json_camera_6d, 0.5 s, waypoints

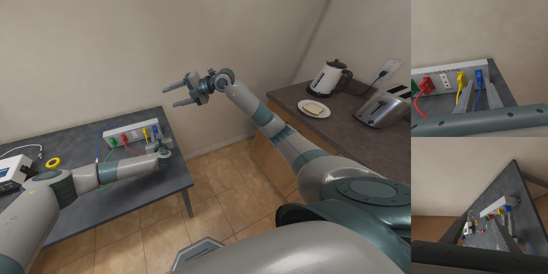R -158 -178 650, -88 13 45, 42 65 63, 68. L -284 -20 827, -40 -46 79, 91 -31 28, 28. Base. Head -23 48. Camera 679, 0 -67 -74
{"right": {"position": [-0.158, -0.178, 0.650], "rotation": [0.215, -0.748, 0.628, 0.420, 0.651, 0.632], "gripper": 0.068}, "left": {"position": [-0.284, -0.020, 0.827], "rotation": [-0.121, -0.833, -0.541, 0.908, -0.313, 0.279], "gripper": 0.028}, "base": [0.000, 0.000, 0.000], "head": [-0.402, 0.833]}

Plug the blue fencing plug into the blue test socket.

{"right": {"position": [-0.158, -0.178, 0.651], "rotation": [0.216, -0.748, 0.627, 0.421, 0.651, 0.632], "gripper": 0.068}, "left": {"position": [-0.262, -0.018, 0.757], "rotation": [-0.120, -0.832, -0.542, 0.907, -0.314, 0.282], "gripper": 0.028}, "base": [0.000, 0.000, 0.000], "head": [-0.401, 0.833]}
